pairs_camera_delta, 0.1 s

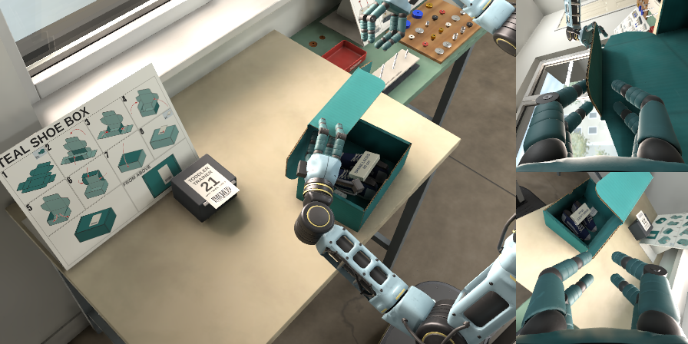R 288 -322 1291, -40 89 21, -87 -31 -38, 26, tips 19 -21 131, 19 21 131, -19 21 131, -19 -21 131. L 148 -85 1129, 18 -84 52, -22 48 85, 25, tips 18 21 131, 19 -21 130, -19 -21 131, -19 25 131. Base. Camera 1866, 1 -61 -79

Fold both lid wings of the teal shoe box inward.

R: position x=+0 y=+0 z=+1 rotation rx=+5.5 ry=-11.8 rz=-2.2 grip=+1 thumb thumb_x=+0 thumb_y=+1 thumb_z=+0 index index_x=+0 index_y=+0 index_z=+0 middle middle_x=+0 middle_y=+0 middle_z=+0 ring ring_x=+0 ring_y=+0 ring_z=+0 | L: position x=+1 y=-7 z=-10 rotation rx=-9.0 ry=+10.2 rz=-8.1 grip=+1 thumb thumb_x=+0 thumb_y=+0 thumb_z=+0 index index_x=+0 index_y=+0 index_z=+0 middle middle_x=+0 middle_y=+0 middle_z=+0 ring ring_x=+0 ring_y=-4 ring_z=+0 | base forward=+0 left=+0 turn_left=+0.0
